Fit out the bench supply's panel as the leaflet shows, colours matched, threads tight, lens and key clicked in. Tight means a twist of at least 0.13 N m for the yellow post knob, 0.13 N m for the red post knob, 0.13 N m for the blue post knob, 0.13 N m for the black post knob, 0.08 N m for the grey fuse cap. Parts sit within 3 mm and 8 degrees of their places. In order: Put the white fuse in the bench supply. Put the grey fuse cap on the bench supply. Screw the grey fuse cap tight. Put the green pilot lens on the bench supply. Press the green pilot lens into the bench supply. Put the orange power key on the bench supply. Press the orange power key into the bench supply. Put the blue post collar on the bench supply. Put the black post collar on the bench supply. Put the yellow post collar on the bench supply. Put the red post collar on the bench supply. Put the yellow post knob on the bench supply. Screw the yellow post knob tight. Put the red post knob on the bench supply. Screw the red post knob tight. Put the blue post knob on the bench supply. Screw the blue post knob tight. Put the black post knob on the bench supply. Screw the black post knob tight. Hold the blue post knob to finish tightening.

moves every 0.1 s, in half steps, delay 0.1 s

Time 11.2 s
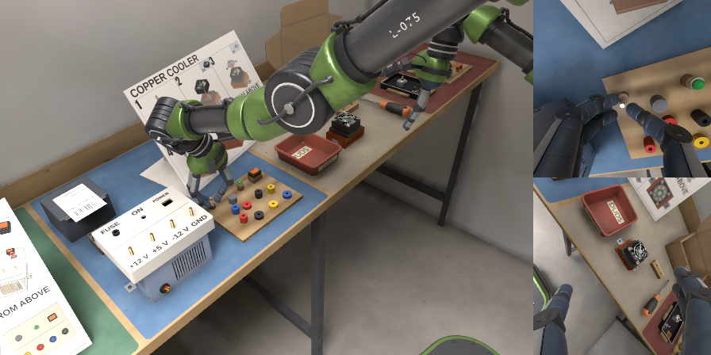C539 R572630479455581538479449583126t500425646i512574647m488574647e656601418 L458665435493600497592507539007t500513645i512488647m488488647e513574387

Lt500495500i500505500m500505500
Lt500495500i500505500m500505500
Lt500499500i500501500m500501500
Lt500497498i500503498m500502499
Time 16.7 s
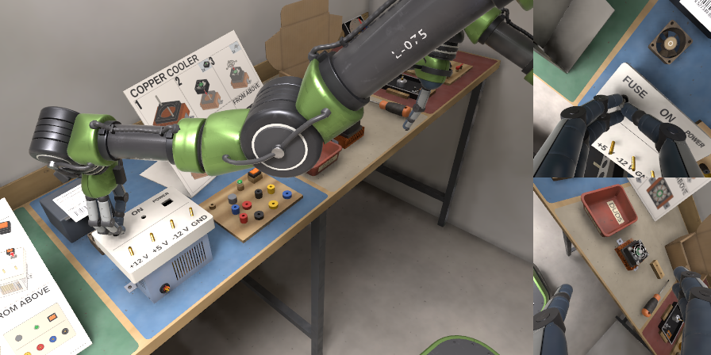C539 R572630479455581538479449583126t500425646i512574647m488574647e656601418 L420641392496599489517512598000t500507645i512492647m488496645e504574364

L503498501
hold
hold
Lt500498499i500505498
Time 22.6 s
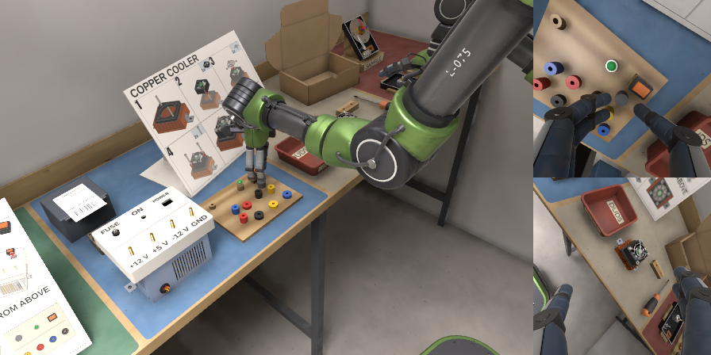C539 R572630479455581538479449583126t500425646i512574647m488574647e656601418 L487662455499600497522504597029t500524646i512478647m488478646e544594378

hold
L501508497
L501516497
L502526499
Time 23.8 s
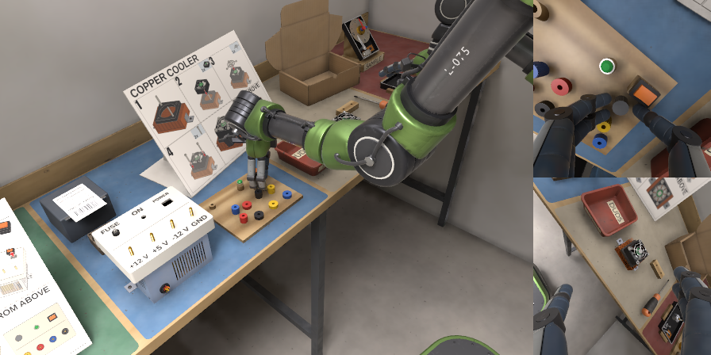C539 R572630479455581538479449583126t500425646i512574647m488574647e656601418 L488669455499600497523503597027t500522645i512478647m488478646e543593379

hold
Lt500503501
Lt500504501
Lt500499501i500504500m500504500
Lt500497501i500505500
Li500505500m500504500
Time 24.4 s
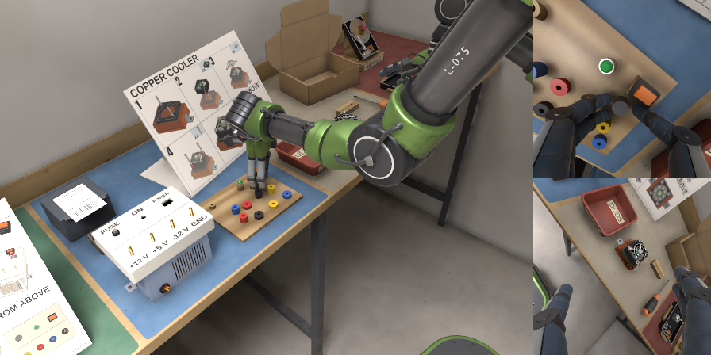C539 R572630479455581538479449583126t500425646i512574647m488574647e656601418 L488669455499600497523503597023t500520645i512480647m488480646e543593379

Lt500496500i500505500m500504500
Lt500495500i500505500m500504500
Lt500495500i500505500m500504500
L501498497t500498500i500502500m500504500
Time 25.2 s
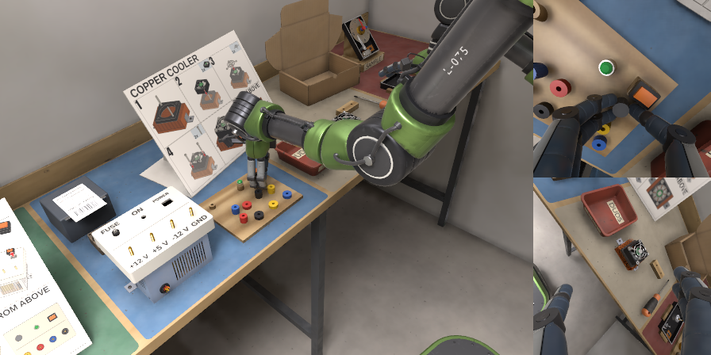C539 R572630479455581538479449583126t500425646i512574647m488574647e656601418 L487669455499600497522503597014t500516645i512485646m488486647e543593379

Lt500490497i500508498m500505498
L502496499m500506498
L502490499
L502478499t500492497
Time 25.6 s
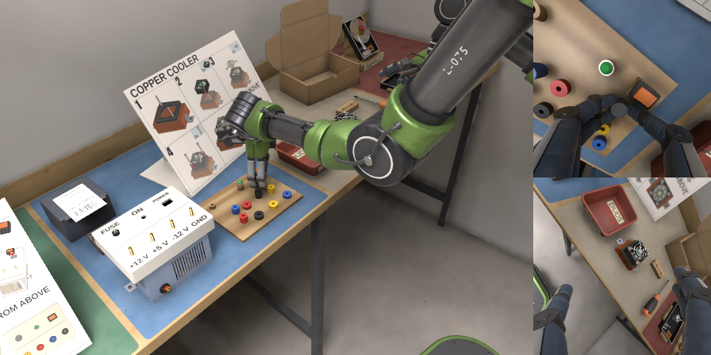C539 R572630479455581538479449583126t500425646i512574647m488574647e656601418 L487669455499600497522503597012t500514645i512485647m488485646e543593379

L501460497500492500500
L500442496500484500500
L491422489500472500500
L478408478500464500500
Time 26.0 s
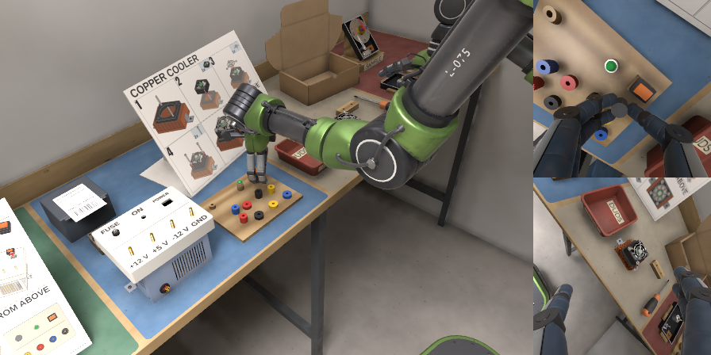C539 R572630479455581538479449583126t500425646i512574647m488574647e656601418 L487661455499600497516503599012t500514645i512485647m488485646e544594377

L461402462500458500500
L443406445500456500500i500509497
L426416428500456500500t500490496i500510496m500508497
L414428420498456501500t500489496i500511496m500509497
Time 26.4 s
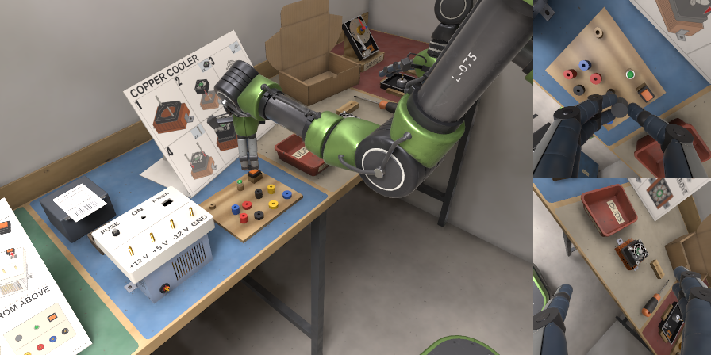C539 R572630479455581538479449583126t500425646i512574647m488574647e656601418 L481648449500600497496503600012t500514645i512486647m488485646e545595375

L407442413498456501500t500488495m500509496
L403452410498454501500t500490496i500509496m500508497
L403460408500454500500t500492497i500508497m500507497
L402466406500454500500m500506498
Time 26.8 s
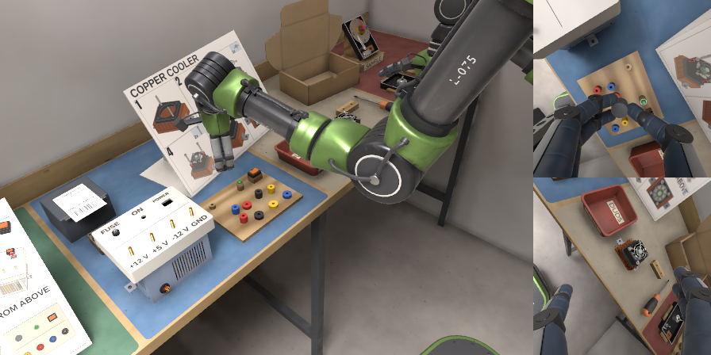C539 R572630479455581538479449583126t500425646i512574647m488574647e656601418 L464639434501600497469503595011t500514645i512486647m488486646e540594371

L400472407500456500500
L399476405498456501500
L399480405498456501500
L399484405498456501500
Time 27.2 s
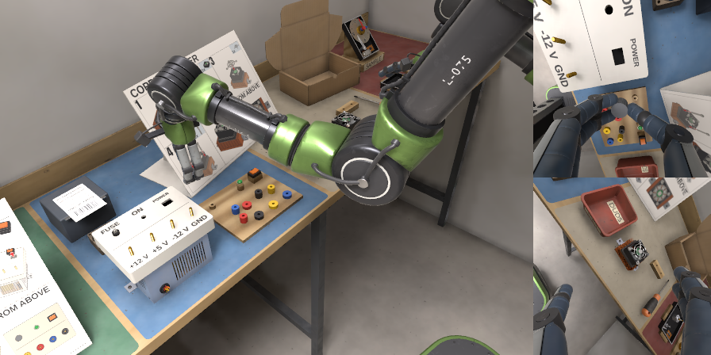C539 R572630479455581538479449583126t500425646i512574647m488574647e656601418 L448635420502600497447504585011t500514645i512486647m488485646e533592369

L398486403498456501500
L399488405499456503500
L403490408499454503500
L412492415499454503500t500491497i500509497m500507498
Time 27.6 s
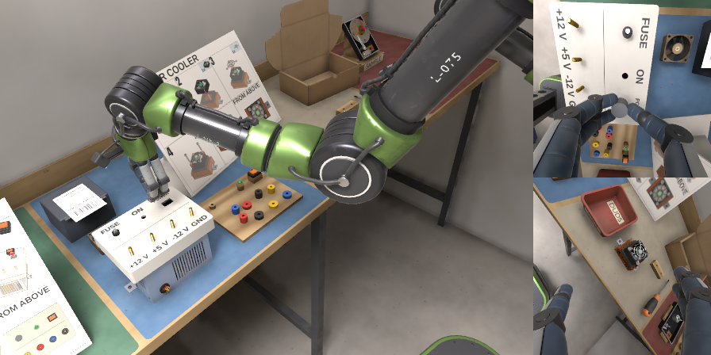C539 R572630479455581538479449583126t500425646i512574647m488574647e656601418 L434634407503600497431504572011t500514645i512486647m488485646e526589367

L423494425501454502500t500490496i500510496m500508497
L439496438501456502500t500489496i500511496m500509497
L456496455501462502500
L471498471498468501500t500492497i500508497m500506497
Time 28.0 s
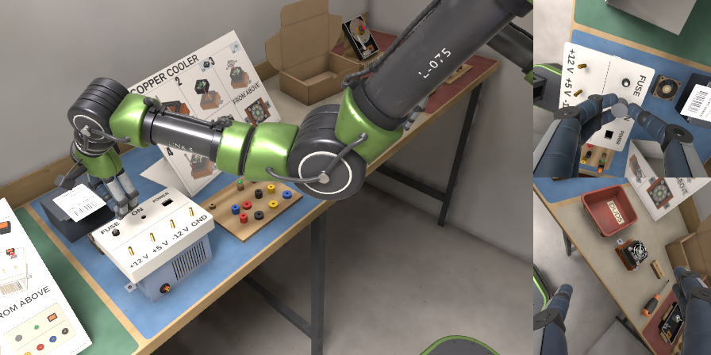C539 R572630479455581538479449583126t500425646i512574647m488574647e656601418 L420633395503600499414503551011t500514645i512486647m488486646e517585365

L484500483498480501500m500506498
L494500491498488501500
hold
hold
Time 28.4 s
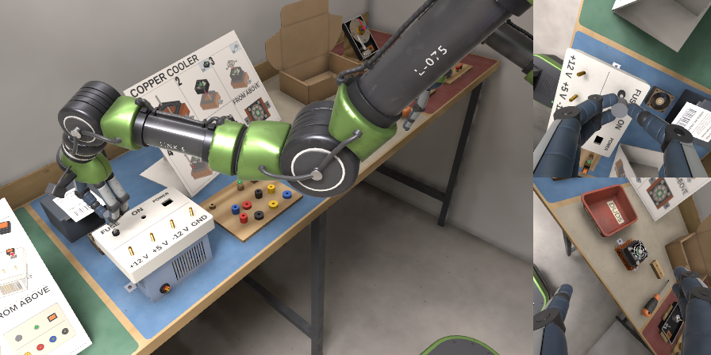C539 R572630479455581538479449583126t500425646i512574647m488574647e656601418 L418634393504600498410504543011t500514645i512486647m488485646e516584365

hold
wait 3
R504506500e498508501 L502504499e498506501
R504516499e498518501 L502514499e498516501
R504522499e498524501 L502520499e498522501
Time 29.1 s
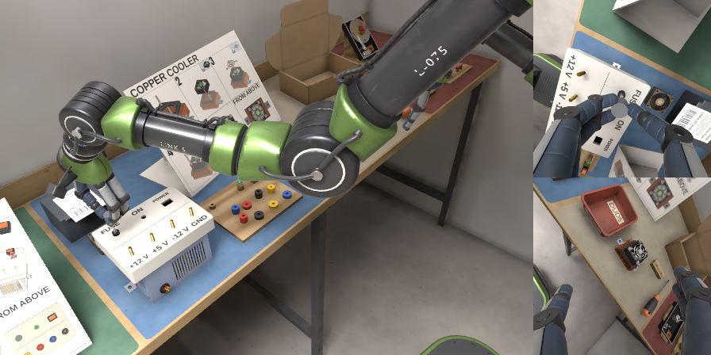C539 R572631479455581538479449583126t500425646i512574647m488574647e656602418 L418634393503600498409504542011t500514645i512486647m488485646e516584365

R502518499 L504516500
hold
hold
hold
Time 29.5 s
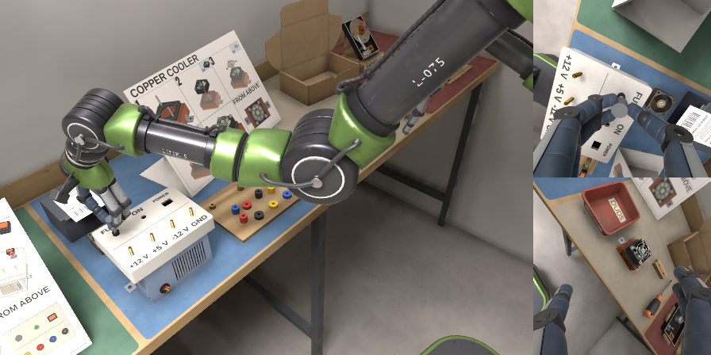C539 R572633479455581538479449583126t500425646i512574647m488574647e656604418 L418637393503600498409504542011t500514645i512486647m488485646e516587365

L502498499
hold
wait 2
L501500497
L500502496499500498500
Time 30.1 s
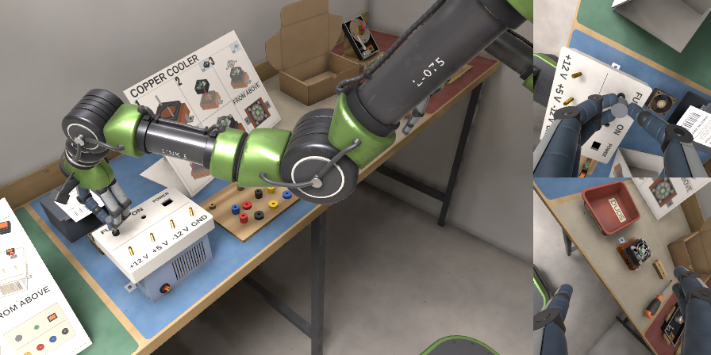C539 R572633479455581538479449583126t500425646i512574647m488574647e656604418 L418637393503600498409504542011t500514645i512486647m488485646e516587365

L500504496
L501506497
L504508499
L504508499
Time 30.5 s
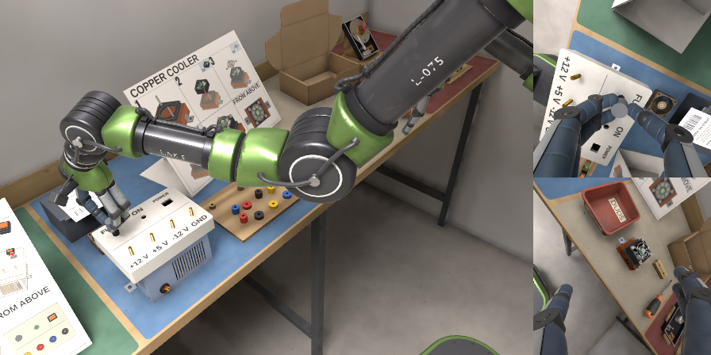C539 R572633479455581538479449583126t500425646i512574647m488574647e656604418 L418638392504600498409505542011t500514645i512486647m488485646e515586365

L504506499
L502506499
L502508499
L502510499
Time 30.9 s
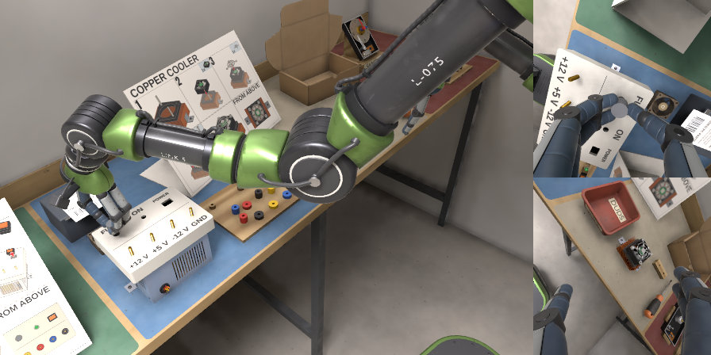C539 R572633479455581538479449583126t500425646i512574647m488574647e656604418 L418640392504600498409505542011t500514645i512486647m488485646e515586365

L504512500
L504512500
hold
hold
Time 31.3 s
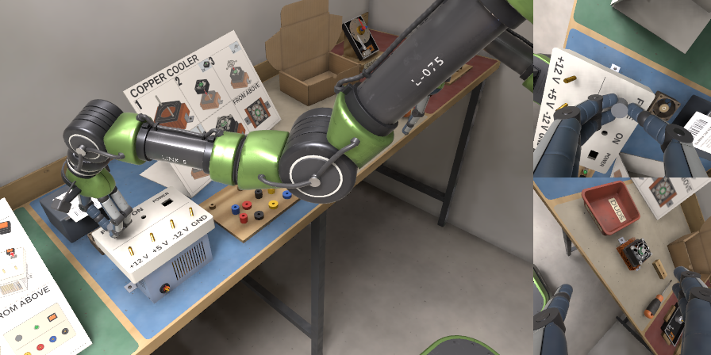C539 R572633479455581538479449583126t500425646i512574647m488574647e656604418 L418641392504600498409505542011t500514645i512486646m488486646e515586365

Li500509497m500508497
L502498499t500490496i500510496m500509496
Lm500509497
Lt500489496m500508497
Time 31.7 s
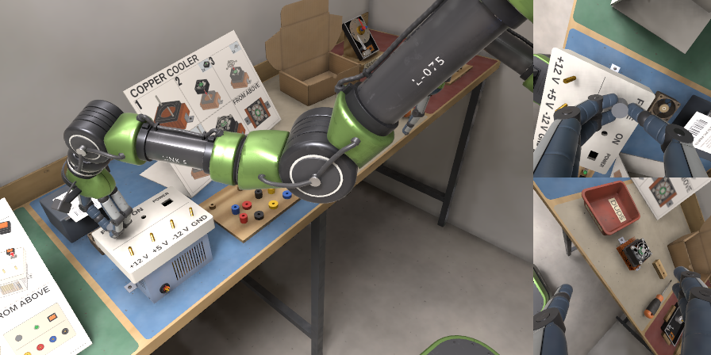C539 R572633479455581538479449583126t500425646i512574647m488574647e656604418 L418641392504600498409505542011t500514645i512486646m488486645e515586365

hold
hold
hold
L506498500501512502500t500493497i500507497m500506498
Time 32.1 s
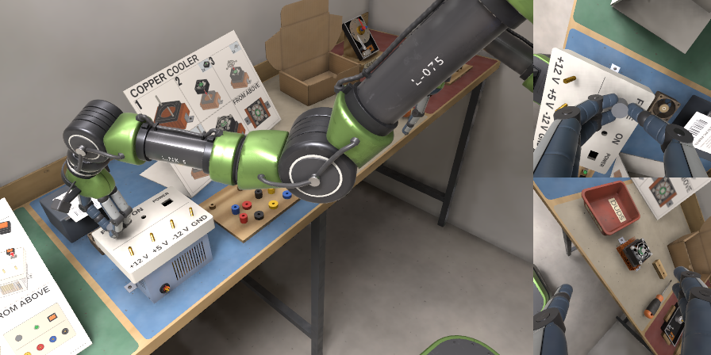C539 R572633479455581538479449583126t500425646i512574647m488574647e656604418 L418641392504600498409505542011t500514645i512486646m488486645e515586365

L509500501501530504500
L509500501501566502500
L507500501501604502500i500507498
L506498500500630500500
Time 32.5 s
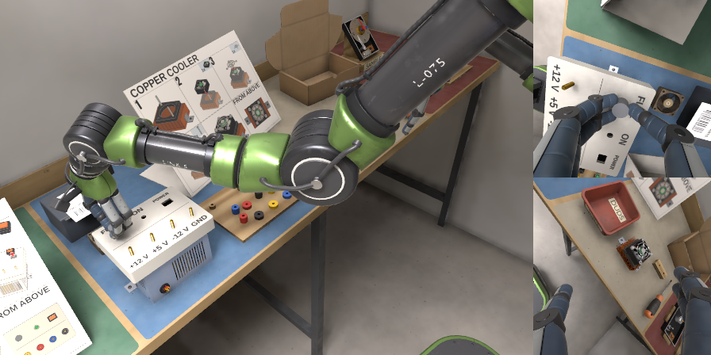C539 R572633479455581538479449583126t500425646i512574647m488574647e656604418 L418642392503600497419504559012t500515645i512487646m488487645e516587364

L506496500502646499500t500490497i500508498
L506496500502650499500t500488496i500508497m500506498
L506496500502652499500t500487495i500509496
L506496500504652499500
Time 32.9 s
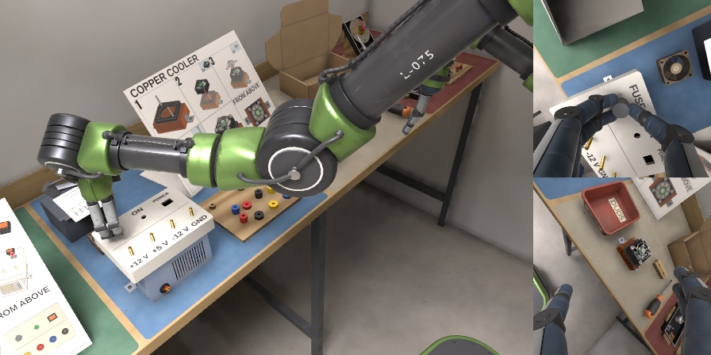C539 R572633479455581538479449583126t500425646i512574647m488574647e656604418 L419642392500600495482505598011t500515645i512487646m488487645e508581363

L506496500504644499500m500507497
L506494500503606497500i500509497
L506494500501562497500
hold
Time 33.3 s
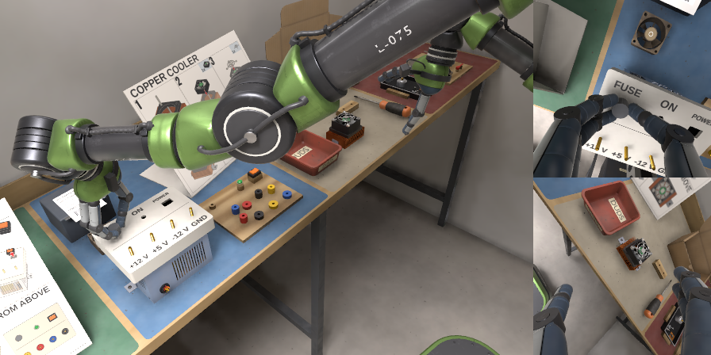C539 R572633479455581538479449583126t500425646i512574647m488574647e656604418 L419642392498600497550504586011t500515645i512487646m488487645e496568364

L504494499500510500500
hold
hold
hold
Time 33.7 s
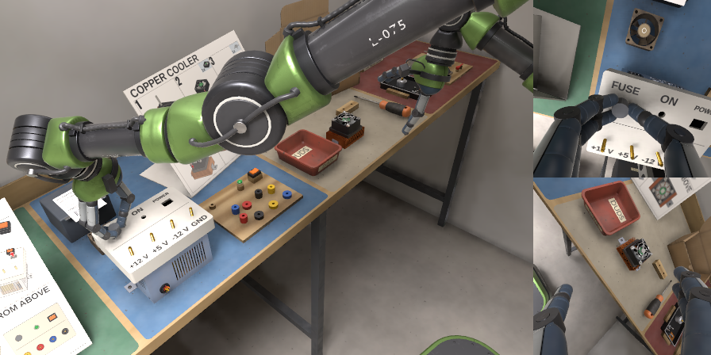C539 R572633479455581538479449583126t500425646i512574647m488574647e656604418 L419642392498600497556504583011t500515645i512487646m488487645e494564365

L504496500491494506500t500491497i500507497m500506498
L505496502482482509500t500497499i500503499m500502499
L503496503477452512500t500501500i500499500m500499500
L503494503478420509500t500502500i500498500m500498500
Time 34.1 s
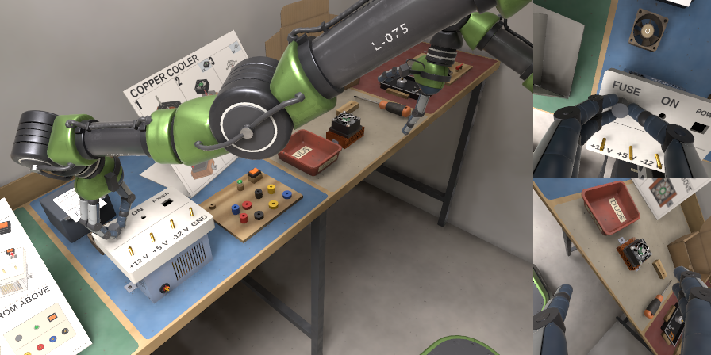C539 R572633479455581538479449583126t500425646i512574647m488574647e656604418 L419642393495600492552509585012t500515645i512486646m488486646e495567366

L501496502483394507500t500503500i500497500m500497500
L499496503488382503500t500504500i500496500m500496500
L498498501490376502500t500505500i500494500m500495500
L498498501492376501500t500503500
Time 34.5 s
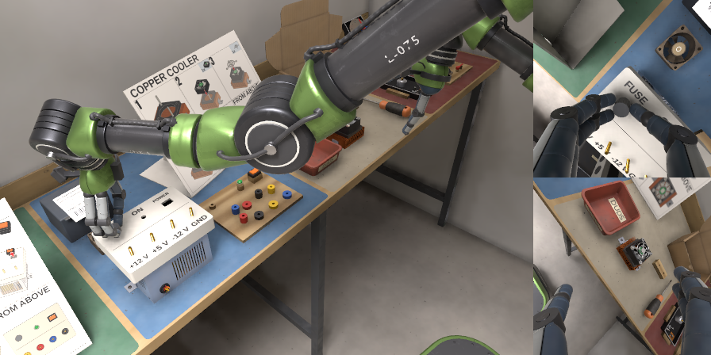C539 R572633479455581538479449583126t500425646i512574647m488574647e656604418 L419642392501598480501520598020t500519645i512483646m488483646e502574367

L498498501494376500500i500497500m500498501
L498496501498376501500m500499501
L499498498500376500500
L499498496501382502500
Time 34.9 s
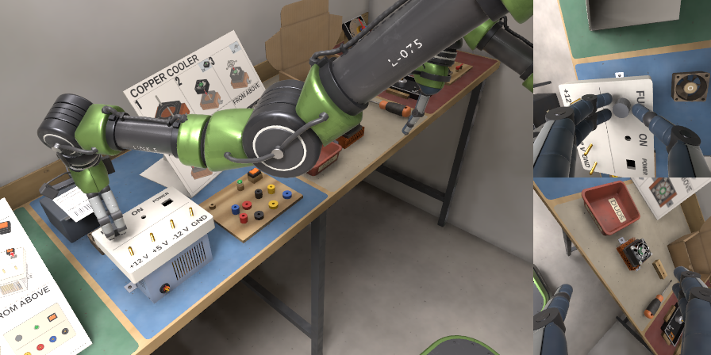C539 R572633479455581538479449583126t500425646i512574647m488574647e656604418 L418642392514597482440523577025t500522645i512479647m488479647e504577368

L501498497501414502500
L502496499501450502500
Lt500501500
hold
